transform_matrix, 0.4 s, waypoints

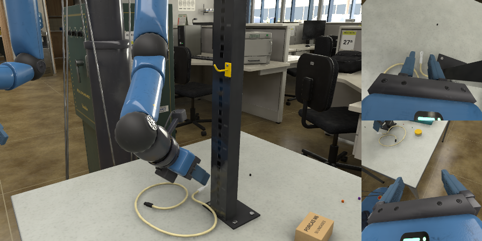R 488 -143 144, 42 70 -58, 90 -41 16, 94. L 461 339 48, -53 51 -68, 69 72 0, 34. Base. Camera 1086 327 391, -95 -4 -32, -3 100 -2
right matrix: 0.126 0.899 0.420 0.488 0.583 -0.410 0.702 -0.143 0.803 0.156 -0.575 0.144; gripper: 0.094
left matrix: -0.491 0.692 -0.529 0.461 0.470 0.722 0.508 0.339 0.733 0.001 -0.680 0.048; gripper: 0.034
base: 0.000 0.000 0.000

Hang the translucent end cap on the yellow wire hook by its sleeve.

right matrix: 0.126 0.899 0.420 0.488 0.583 -0.410 0.702 -0.142 0.803 0.156 -0.576 0.144
left matrix: -0.513 0.659 -0.550 0.455 0.450 0.753 0.480 0.348 0.731 -0.001 -0.683 0.016; gripper: 0.019
